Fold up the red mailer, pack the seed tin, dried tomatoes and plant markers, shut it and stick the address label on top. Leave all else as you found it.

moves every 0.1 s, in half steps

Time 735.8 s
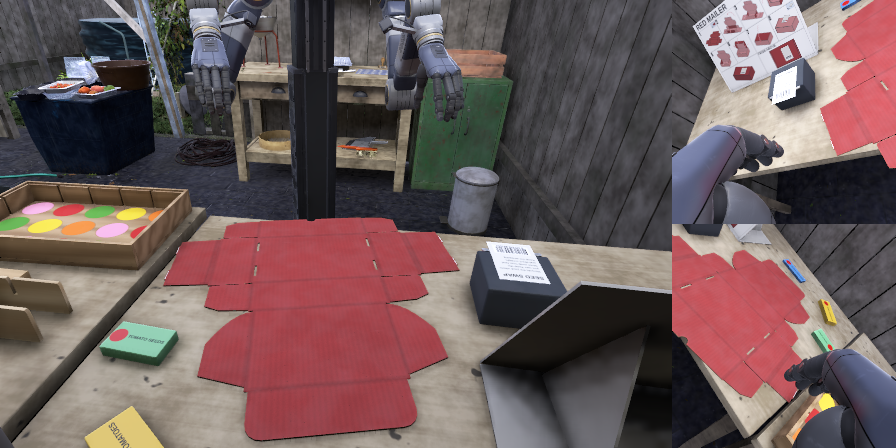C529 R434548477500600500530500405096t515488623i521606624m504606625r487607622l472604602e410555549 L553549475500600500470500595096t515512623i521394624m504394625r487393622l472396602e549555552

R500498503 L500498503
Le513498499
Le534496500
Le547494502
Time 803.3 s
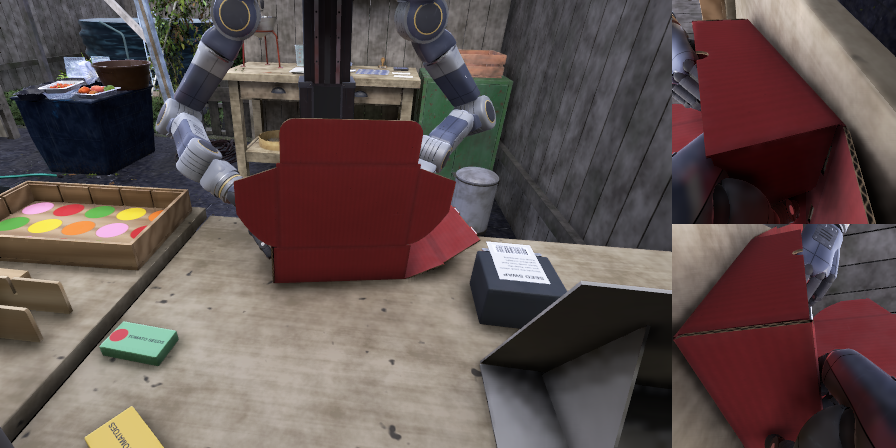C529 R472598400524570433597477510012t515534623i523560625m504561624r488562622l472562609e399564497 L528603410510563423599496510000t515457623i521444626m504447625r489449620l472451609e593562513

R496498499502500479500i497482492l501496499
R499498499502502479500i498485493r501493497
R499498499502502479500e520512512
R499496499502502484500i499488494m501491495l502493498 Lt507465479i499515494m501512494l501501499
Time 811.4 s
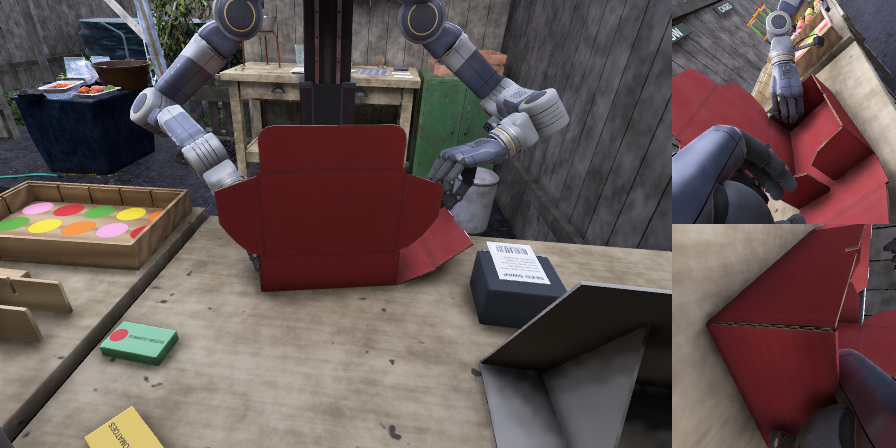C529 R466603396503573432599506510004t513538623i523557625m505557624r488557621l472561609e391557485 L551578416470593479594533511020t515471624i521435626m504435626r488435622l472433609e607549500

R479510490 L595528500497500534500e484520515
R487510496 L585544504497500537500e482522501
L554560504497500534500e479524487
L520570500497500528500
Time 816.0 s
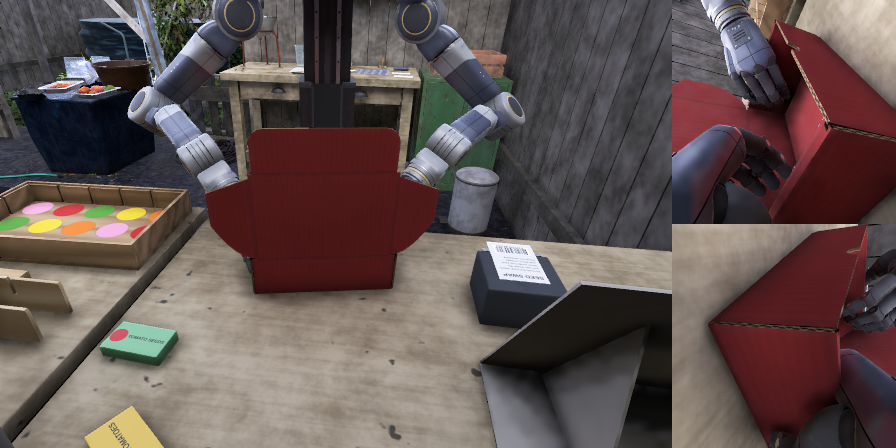C529 R464604395501573432599507509004t511538622i518557624m504557624r488557621l473557609e390556485 L519596401491582443598516507046t515484624i521421625m504424625r488425622l473422610e599556488

L502522493475496488500t501494500i500505499m500502500
L502524490475498491500t501494500i499505500
Rt504532484r500499500 L502516493483498494500t501493500i499505500m500503500r500502500l500502500
Lt501492499i500505500m500503500r500502500l500503500
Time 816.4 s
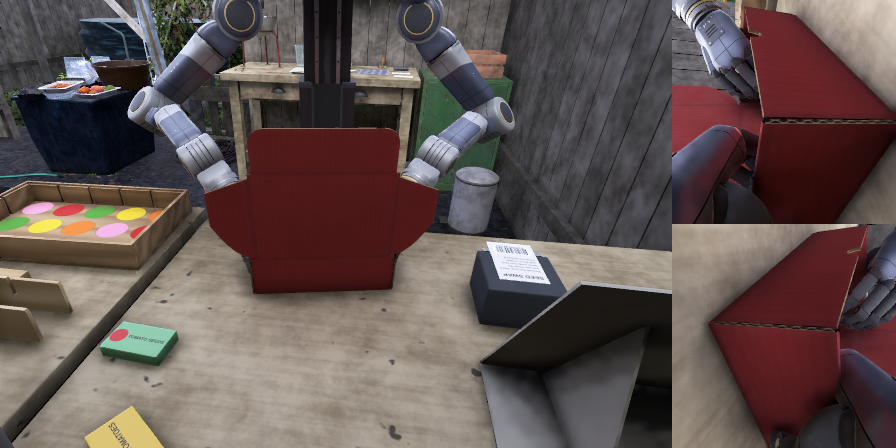C529 R464604395501573432599507509004t511538622i518557624m504557624r488557621l473557609e390556485 L520600399497571430599511507039t515480624i521425625m504426625r488428622l473426610e596560493

Lt501491499i500506500m500503500r500503500
Lt502490499i500507500m500503500l500503500
Lt502488498i500508499m500503499r500503500
Lt502487498i500508499m500504500l500502500
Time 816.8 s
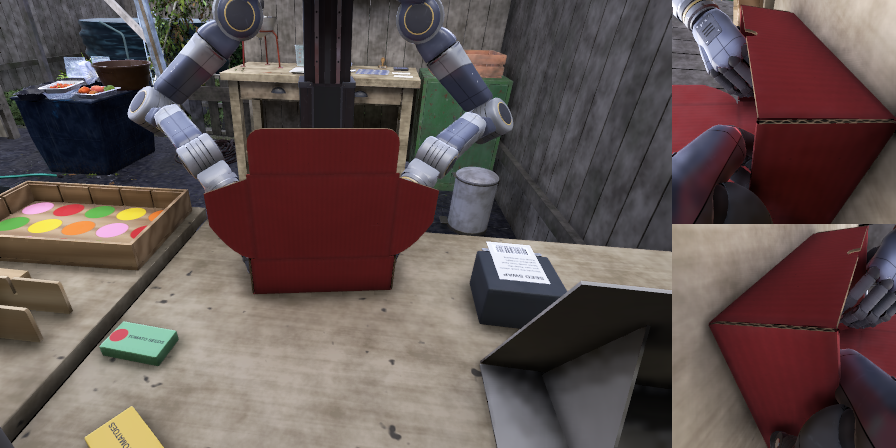C529 R463604395501573432599507509004t511538623i518557624m504557624r488556621l473557609e390556485 L520600399498571430599510507034t514478624i521428625m504430625r488431622l473429610e596560494

L499502499501500499500t503485497i499509498m500504499r500503500l500502500
L500502497t503484497i499509498l500502500
L499502499t503484497i499510498m500503500r500502500l500503500
L500502500t503484496i500510498m500503500
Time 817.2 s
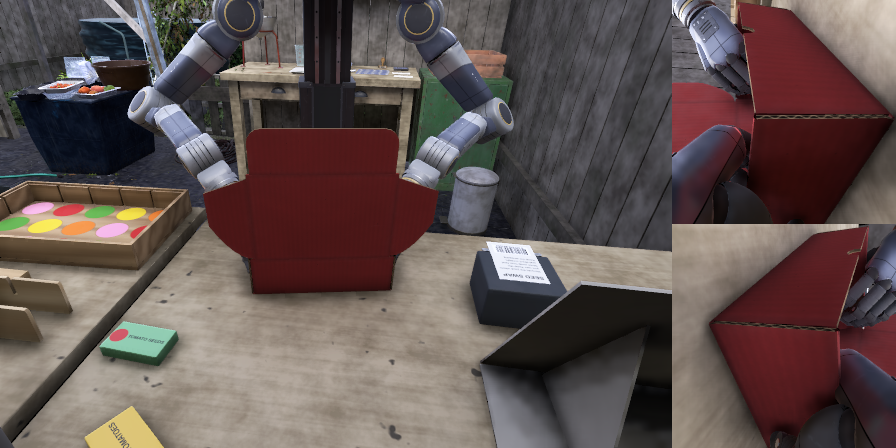C529 R463604395501573432599507508004t511538623i518557624m504556624r488556621l473557609e390556485 L521600398499571430599509508026t514473623i521431625m504434624r488434622l473431610e596560493

L501502501501500499500t504483496i500510498m500504500r499502500l499503500
Rt503532483 L500502503t504482495i500510498m500504499r499503500
L499502501t504483495i499510497m500505498r500503500l500503500
L500502503500502500500t505482495i499511497m500505499r500503500
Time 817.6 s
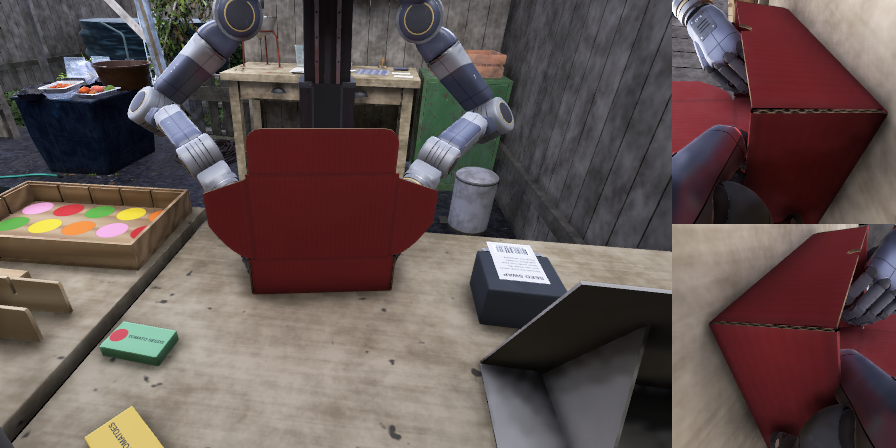C529 R463604395501573432599507508004t511538623i518557624m504556624r488556621l473557609e390556485 L522601398500571430599508508018t514469623i521434625m504436624r487437622l472434610e597559493

L501502501t505481494i499512496m500506498l500502500
L503502500501500499500t505480493i500513496m501507498
L504504501t505479493i499515496m501508498r500502500l500502500
Lt505478492m501508497
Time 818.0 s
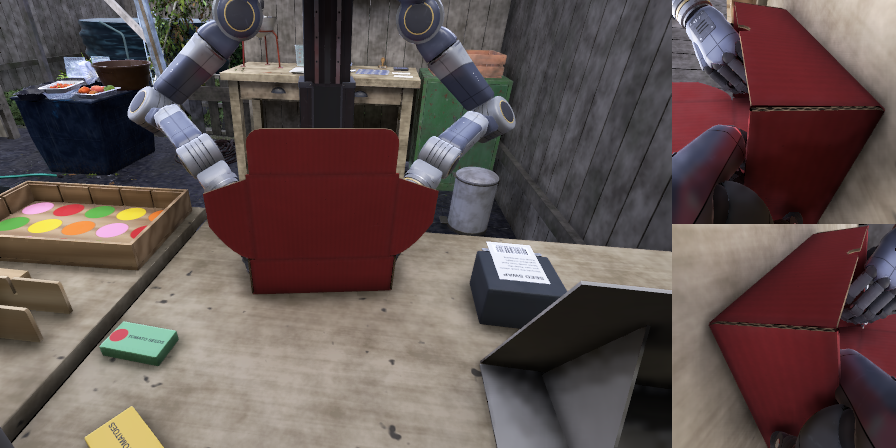C529 R463604395501573432599507508004t511538622i518557624m504557624r488556621l473557609e390556485 L522601398500571430599508507017t514467623i521434625m504436625r487438622l472437610e597559493

L501504499501500501500t506477492i499517495m500509497r501505498
L500504500501500507500t506476491m500510496
L500504500501500513500t506474490i500519494m500511496r501505498l500501500
L501504501500500517500t506472489r500504499
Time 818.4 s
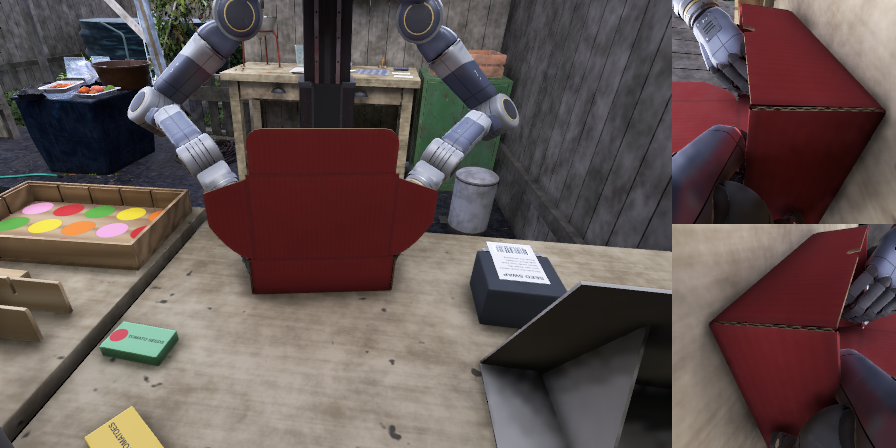C529 R463604395501573432599507508004t511538623i518557624m504556624r488556621l473557609e390556485 L522601399496571430599513507016t514468623i521435625m504437625r488439622l473438610e599557493

L503502500500500517500t507471488
L506504500500500517500
L506502500500498517500t509470487i499519493m501512495r501507497e501500510
L504502499501498518500t509469486i499520492m501513494r501508497l500502499e483522528
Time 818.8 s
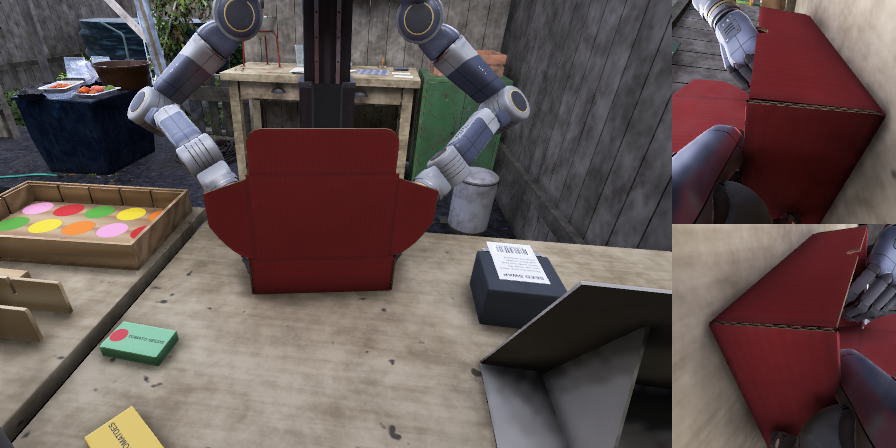C529 R463604395501573432599507508004t511538622i518557624m504557624r488556621l473557609e390556485 L523601399487569429597524507016t512467623i522436625m504436626r487437623l473438610e603553492

L506502497501498518500
L504500499498500516500
Lt511470486m500514493
L503498497500498506500
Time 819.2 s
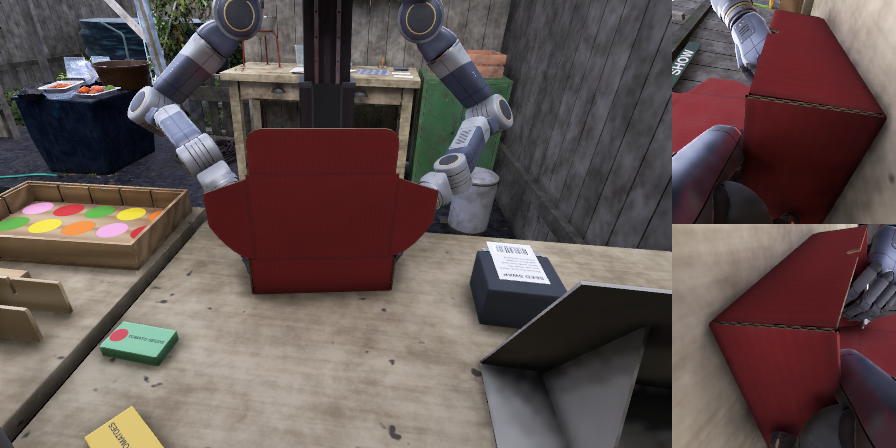C529 R463604395501573432599507508004t511538622i518557624m504557624r488556621l473557609e390556485 L523601399482568429595532506015t512467622i523437625m505436626r488436623l473435610e598559498

Lt512470487i497517493
hold
Li498513494r500509496
L500502500501498499500t511477491i500508497m500509496r500508497l500505499
